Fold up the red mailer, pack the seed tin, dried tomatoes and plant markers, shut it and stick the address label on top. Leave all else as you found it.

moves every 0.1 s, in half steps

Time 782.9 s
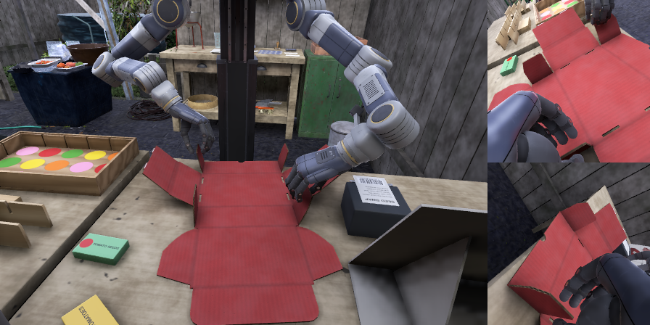C529 R466592433506594466600495505018t516531624i521563625m504564625r488566622l472568609e384550502 L537594386496597524600505497016t515467623i521437624m504435625r487435622l472433609e581534443

R500516503i500501500 L500514503t501494499i500505500m500502500
R500504503499500499500 Lt500505502i500498501m500500501
Rm500501500
hold
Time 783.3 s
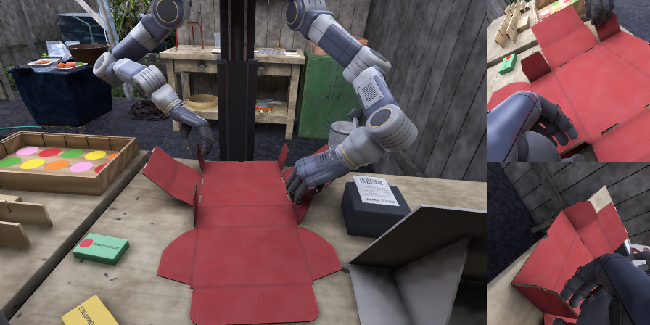C529 R466594433507594466600494505021t515529624i521565625m504564625r488565622l472568609e384550503 L536595386496597524600505497018t515469624i521436625m504436626r487435622l472433609e581534443

hold
hold
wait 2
Rt500506500i500496500m500495500r500494500l500495500 L501498501t500494500i500505500m500506500r500506500l500506500
hold
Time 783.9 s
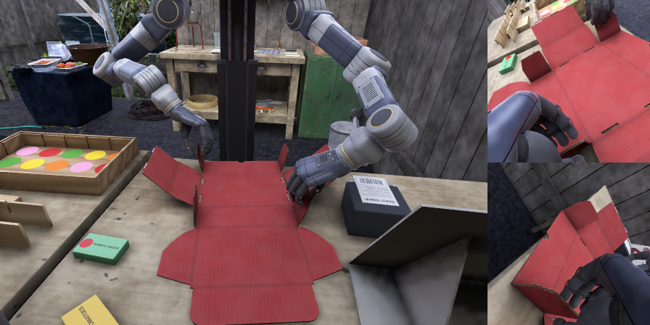C529 R466594433507594466600494505017t515531625i521563625m504562625r488563622l472565609e384550502 L537594386496597524600505497015t515468625i521437625m504438626r487438622l472436609e581534443

Ri500496500m500495500r500494500l500495500 L500498503t500494500i500505500m500506500r500506500l500506500
Rt500505500i500496500m500495500r500494499l500495500 Lt500494500i500505500m500506500r500506500l501506500
Rt500505500i500496500m500495500r500494500l500495500 Lt500495500i500505500m500506500r500506500l501506500
Rt500505500i500495500m500495500r500494500l500494500 Lt500495500i500506500m500506500r500506500l500506500
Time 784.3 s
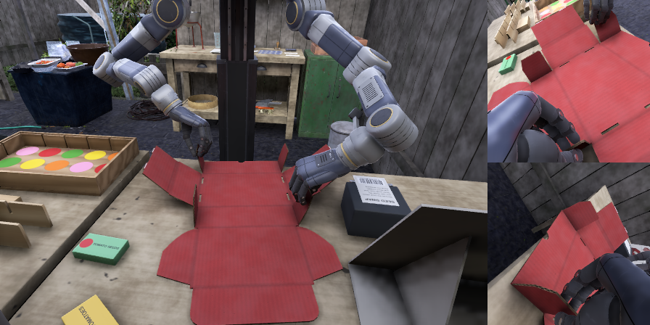C529 R466594433507594466600494505005t515538625i521558625m504556625r488555622l472559609e384550502 L537594386496597524600505497003t515462625i521444626m504445626r487445622l473443609e581534443

Rt500505500i500495500m500495500r500495500l500494500 Lt500497500i500506500m500502499r500505499l500505500
Rt500505500i500495500m500495500l500495500 Lt500493498i500504499m500503498r500506499l500506500
Rt500500499i500495500m500500499 Lt502478491i499508496m500507496r501503499
Rt500508497i500497499m500498498r500497500l501496500 Lt504465482i499515492m501510495r501505498
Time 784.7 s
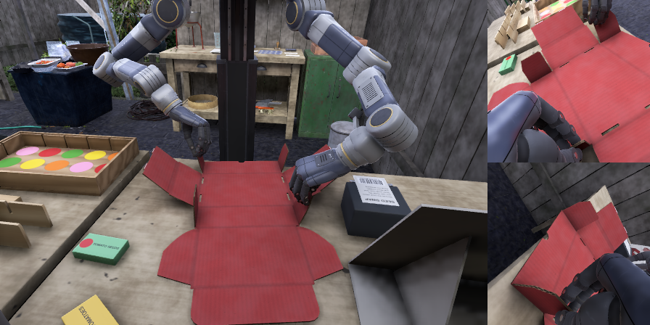C529 R466594433507594466600494505001t515538625i521554626m504554626r488551622l472553609e384550502 L536594386495597524600505497000t515460625i521446625m504446626r487447622l472450610e581534443

Rt502523491i499491496m500494497 Lt505462478i499518490m501512494r501506497
Rt504535483i498485492m500490496 Lt505464480
Rt505537479i498481490m501489494
Rt505535480i499479490m501487493 Lr502507497
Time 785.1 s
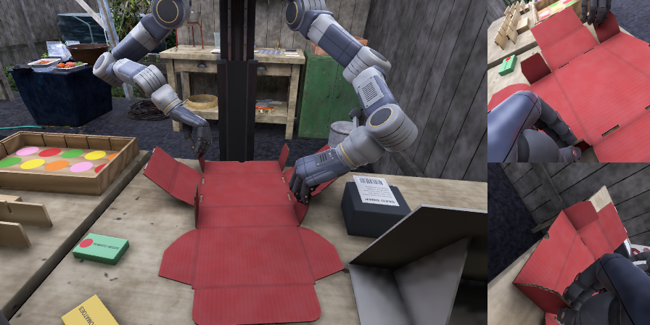C529 R466594433507594466600494505000t515543624i521555625m504554626r488549622l473550609e384550502 L536594386495597524600506497000t515459624i518447624m503446626r487448622l472450610e581534443

hold
hold
Ri497480490
L499500501
R496500501501500501500 L490502501e497494494
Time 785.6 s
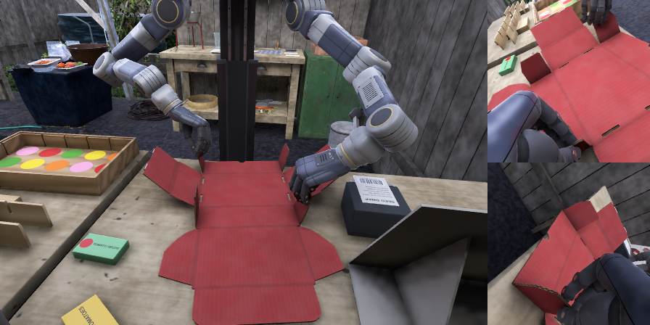C529 R466594433507594466600494505000t515542624i522554625m501554625r488549622l473550609e384550502 L536594386495597524600506497000t515459624i518447624m503446626r488448622l472450610e581534443

R493500498507500502500 L487504501
R494500491518500502500
R497500486530500502500 L496506501
R499500482535498502500
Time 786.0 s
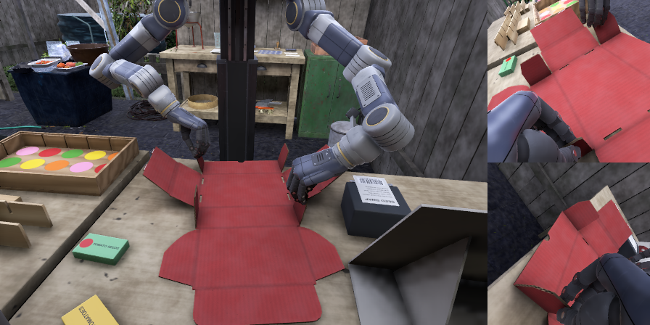C529 R465594432507597478600494505000t515542624i522554625m501553625r488549622l473550609e384550495 L535594386495597524600505497000t515458624i517447624m503447625r488448622l472450610e580533442

R502502479535498502500
R502504476537500503500
R502506476537500503500
R503508475537498503500 Lt504465481i502519491l500501499
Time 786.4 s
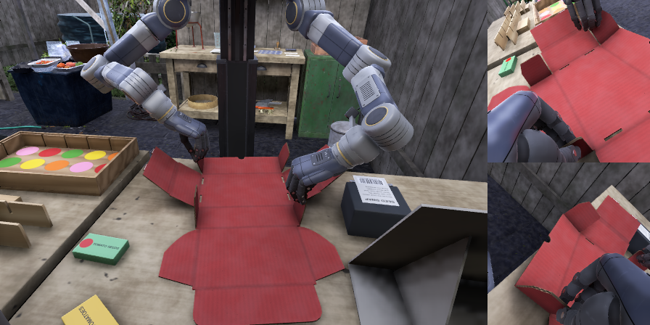C529 R465593429506600502600494505000t515542624i522554625m501553624r488549622l473550609e386549478 L534594386496597524600505497000t515458624i517446624m503447625r488448622l472450610e580533442

R505512473534498503500
R506514472525500503500
R506516472516502502500 Li499518492
R509520472504502501500
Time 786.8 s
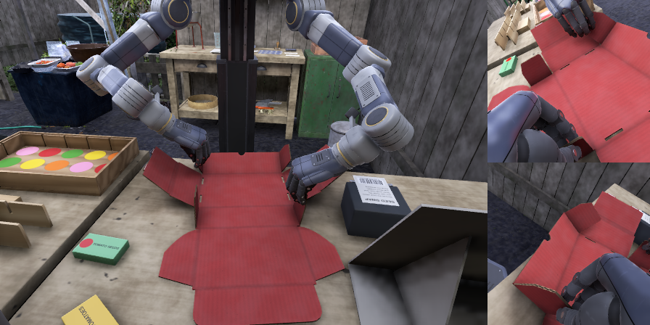C529 R467594423505597524600494505000t516542624i522554625m501553624r488548622l473550609e390547465 L534594386495597524600505497000t516458624i522446625m504447625r488448622l472450609e580533442

R509524472496500501500t503535481i498480490m504487494
R509528472493500501500 Lt503465481i496516493r500506497
R509534475493500501500
R507538479493500501500t503533482m497487493e511504489 L500506503i497517492l501501500
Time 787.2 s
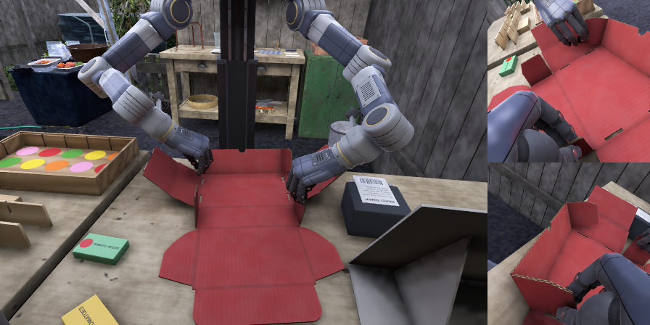C529 R469597417505597522600494505000t516543624i520554625m509555627r488548622l473550609e394547461 L534594386495597524600506497000t515458624i518446625m504447625r487448622l472450609e580533442

R504540482493500501500 Li501519491
R502544484491500503500m498485491
R502538490m502484490
R500526497 Li499517492
